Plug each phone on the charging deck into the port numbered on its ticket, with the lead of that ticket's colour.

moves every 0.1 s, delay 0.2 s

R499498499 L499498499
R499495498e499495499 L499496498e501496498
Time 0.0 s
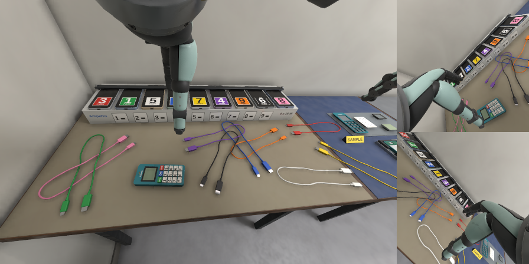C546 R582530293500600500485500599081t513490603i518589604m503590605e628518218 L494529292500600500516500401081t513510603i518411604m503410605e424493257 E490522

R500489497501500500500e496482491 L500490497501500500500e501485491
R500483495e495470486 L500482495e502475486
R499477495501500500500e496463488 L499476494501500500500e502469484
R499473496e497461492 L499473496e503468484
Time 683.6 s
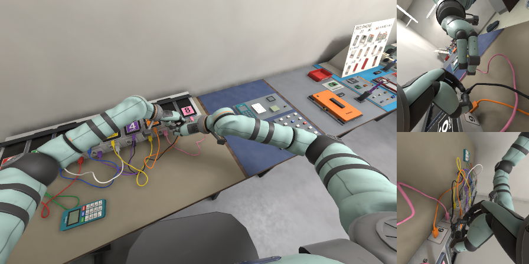C555 R488618337469569565408495461018t514518590i514560592m505537563e591587295 L481625344523597511408525470002t515472590i515453592m505463554e404586277 E491546

L497500499500504484500t500494497i501507495
L499499499500502492500t500493497i502508495
hold
hold
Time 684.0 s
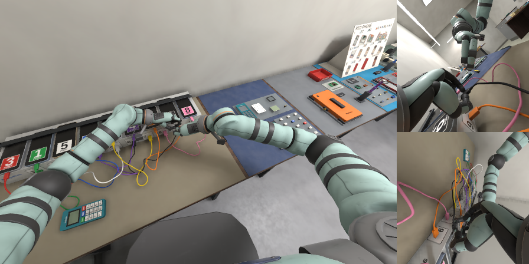C555 R488618337469569565408495461018t514518590i514560592m505537563e591587295 L480625344554584509419554478002t515472590i515453592m505463553e408596272 E491546

Lt499496498i500506496
Lt500498499i500504497
Lm500500501
L499500501500498500500
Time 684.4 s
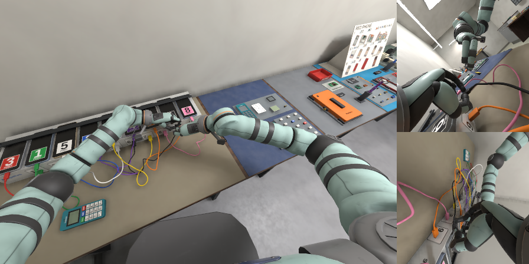C555 R488618337469569565408495461018t514518590i514560592m505537563e591587295 L480625344555583509420556478002t515472590i516453592m505463553e408597271 E491546

L498501502500495501500
L497502503500493502500
L496502504500492502500
L496502504500493501500
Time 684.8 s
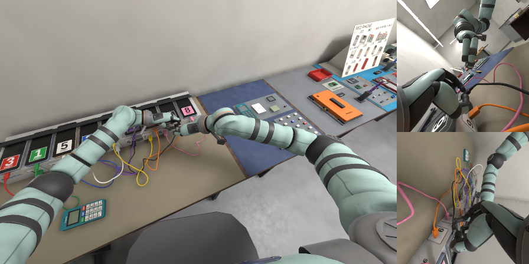C555 R488618337469569565408495461018t514518590i514560592m505537563e591587295 L480625345554583510420555475002t515473590i516453591m505463554e408597271 E491546

L497500503500495500500
L499499501501497500500
hold
hold
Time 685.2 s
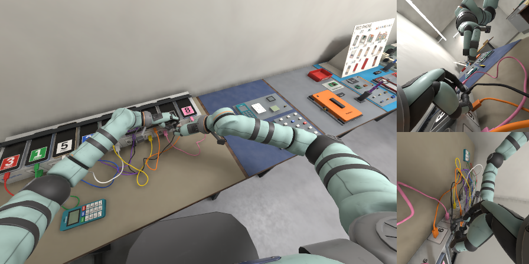C555 R488618337469569565408495461018t514518590i514560592m505537563e591587295 L478627348552584515422554467002t515473590i516453591m505463554e407598269 E491546

L499499500498502502500
L498499501497503503500
R499499499 L499499502498502502500
R498500500 L499499502
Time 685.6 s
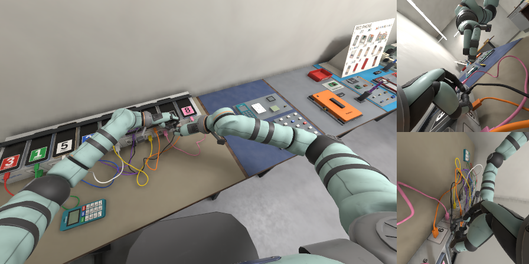C555 R488618337469569565408495461018t514518590i514560592m505537563e591587295 L478627348551585515422553467002t515473590i516453591m505463554e407597270 E491546

R497500501
R496501502 L499499500500501501500
R494502503 L499499501500506501500
R494502503 L500499501500508500500m500500501
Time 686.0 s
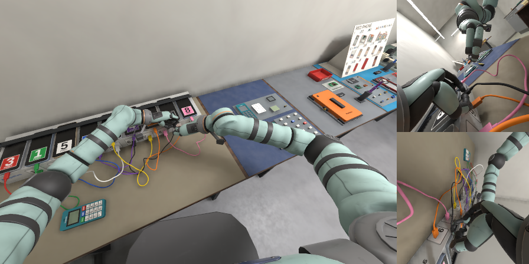C555 R487618337469569565408495461018t514518590i514560592m505537563e590588295 L477627349549586513420551467003t515473590i516453591m505463554e407596271 E491546

R494502503 L500499501500495500500t499496499i500505497m500500501
R494502504 L499498500500483500500t499495498m500500499
R494501503 L499498499500494500500t499494498i501506497
R495501502 L499498500500511500500t500493498i502507496
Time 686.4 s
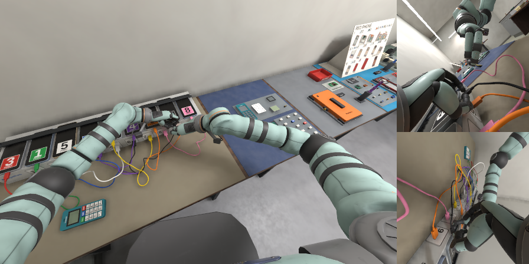C555 R484620339469569565408495461018t514518590i514560592m505537563e587588296 L477628349549586511419550469003t516473590i516453591m505463555e408595273 E491546

R496501502 L499498501500509500500t500492497i502508495
R498500501 L500498501501499499500
L500498500501496500500t499493497
hold
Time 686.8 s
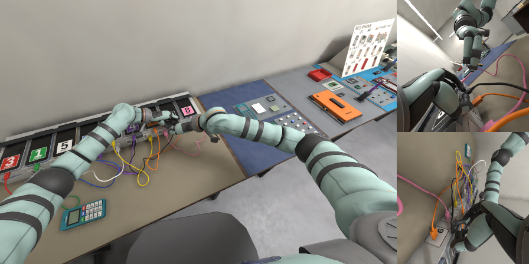C555 R482621341469569565408495461018t514518590i514560592m505537563e584589297 L477628350549587510419550470002t516473591i517453592m505463553e409595273 E491546

hold
hold
L501498498
L503498496
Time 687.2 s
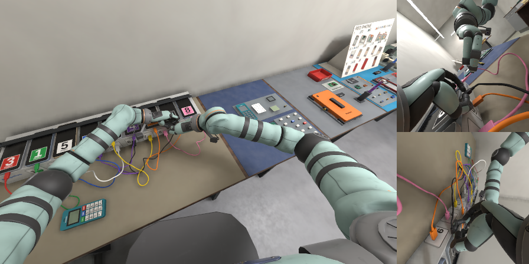C555 R482621341469569565408495461018t514518590i514560592m505537563e584589298 L477628350549586513420550467002t516473591i517453592m505463553e408596272 E491546

Lt499494498i500507496
Lt499497499i499504497
hold
L500498500500501499500m500500501
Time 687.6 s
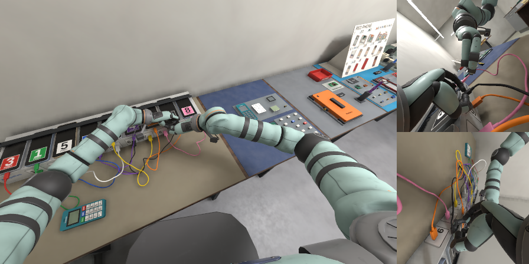C555 R482621341469569565408495461018t514518590i514560592m505537563e584589297 L478627349549586513420550467002t515473591i517453592m505463553e408596271 E491546

L499498501500505499500
L499499501500507500500
L499499500500496501500
L499498500500485501500t500495498i501505497
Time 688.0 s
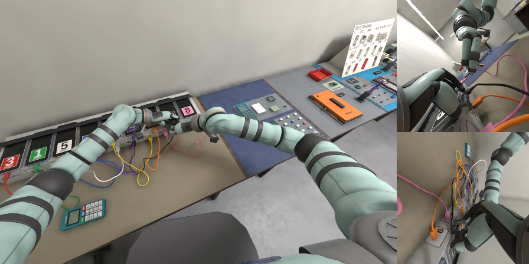C555 R482621341469569565408495461018t514518590i514560592m505537563e584589297 L478627349550586511419551470003t515473591i515452591m505463554e409596273 E491546

L499498500500496500500i501506497m500500499
L499498500500511499500t500494497i501507496
L499499501500508500500t500493497
L500498501500498500500i502508495
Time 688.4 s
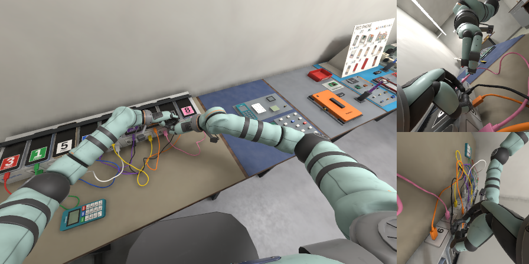C555 R482621341469569565408495461018t514518590i514560592m505537563e584589298 L477628350548586514421550464003t515473591i515452591m505463554e407596271 E491546

hold
hold
hold
hold
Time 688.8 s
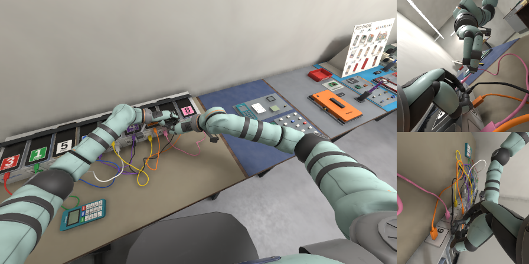C555 R482621341469569565408495461018t514518590i514560592m505537563e584589297 L477627350549586512420550468002t516472590i516453592m505463553e408596272 E491546

R497504502t500503500i500497500 Lt499491496i501509494
R493508504t500505500i500495500 Lt500487494i502512492
R491510505i500495500 Li501513491
R492511506t501503500i501495500 Lt500488494i499512492
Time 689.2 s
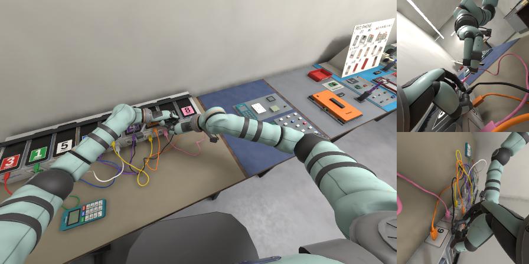C555 R481622341469569565408495461017t514518590i514560592m505537563e584589297 L477627350549586512420550468002t516472590i517453592m505463553e408596272 E491546

R494509505t501502500i501495500 Lt500488494i503514490
R497507504t501502500i501495500 L499499500t500487494
Rt500502500i500495500 Li502515489
Rt500503500i500495500
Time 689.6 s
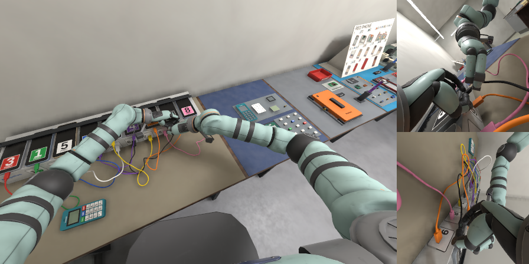C555 R478627344469569565408495461010t514523591i515554592m505537563e579590298 L477627350549586512420550468002t516472590i516452592m505463553e409596273 E491546

R500499499t500503500
Rt500503500
Rt500503500
Rt500504500
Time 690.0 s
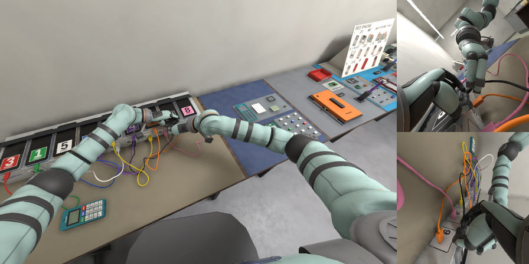C555 R478628345469569565408495461004t515526591i515548592m505537563e579591298 L477627350549586512420550468001t516471590i516452592m505463553e408596273 E491546

Rt500502500
Rt500503498i501496498m500500499
R500498500t501507495i502491495m500500497
R499498501t502512493i503487492
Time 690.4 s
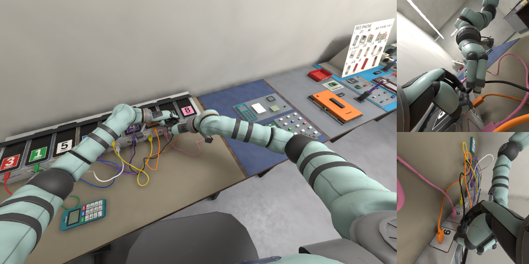C555 R478628345469569565408495461001t515529591i515548592m505537562e579591298 L477627350549586512420550468001t516471590i516452592m505463553e408596273 E491546

R498498502t500502501i499503502m500500501
R498498504i499506503m500500502e496501502
R498498506t499501502i499507503 L499499501
R498499507i499505502 L499499502t499490496i503514490
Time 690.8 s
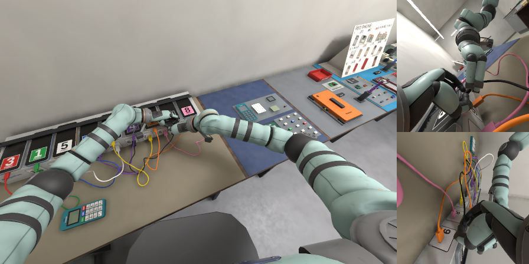C555 R477628346469569565408495461000t516531589i516544590m505537561e578590299 L477627350549586512420550468001t516471590i516452592m505463553e408596273 E491546

R498499509501501500500t498500501 L499499503t499489495i503515489
R497499511t497500501 L498499504t499488494
R497499511t499502499i500499500 L498499505
R497499512t499506497i500494498m500500498
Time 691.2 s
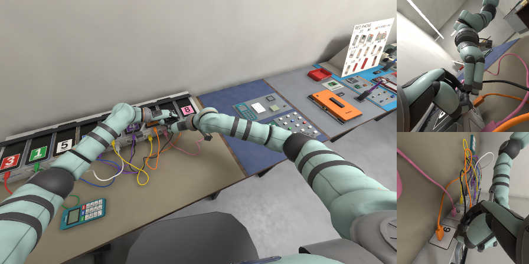C555 R477628348469569565408495461000t516532590i516548590m505537562e577590300 L476627351549586512420550468002t516472590i515452592m505463553e408595274 E491546

Rt500511495i501490496m500500497
Rt500512494i501489496
Ri501493498m500500497 L498501502
Rm500500497
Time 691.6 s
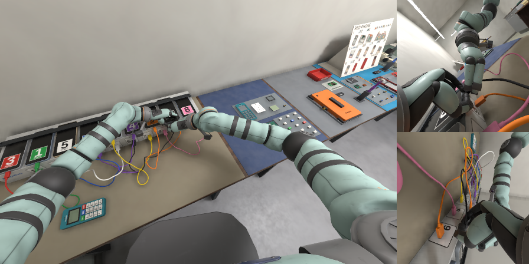C555 R477628349469569566408495462000t517534588i517543587m505537560e576590301 L476627352549586512420550467002t517472591i515453592m505463553e409595275 E491546

Rt499508497i500494498 L499500500
R497498505t498506498i499495499m500500497 L500500498
R497498502t498504499i498497500
R498497498t497502499i498498500m500500498
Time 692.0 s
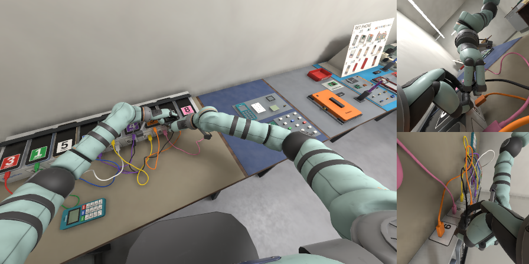C555 R477628350469569566408495462000t518536588i519544589m505537557e576590301 L476627352549586513420550467002t517472591i515453592m505463553e409595274 E491546

Rt498501500i499499501m500500498
Rt498501500i499500501m500501498
Rt498499500i499501501m500501500
Rt498499500m500500502
Ri499502500m500500502
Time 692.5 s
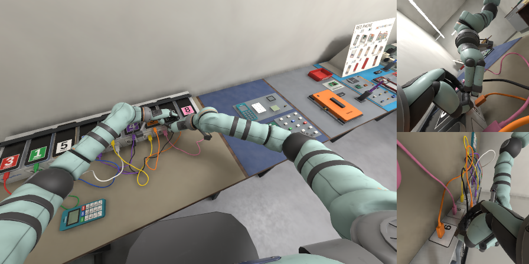C555 R477628348469569566408495462000t517535589i516544590m505537554e577590299 L477626351549586513420550467002t517472591i515453592m505463553e408595273 E491546

R499497500t498496501i499505501m500499503
R500498500t498489503i499512502m500499503 Lt496487493i503514489
R500498499t498485501i498515501m500500503
R500497498t498485501i498514500m500500502
R500495494m500500505 L500499499500500500500
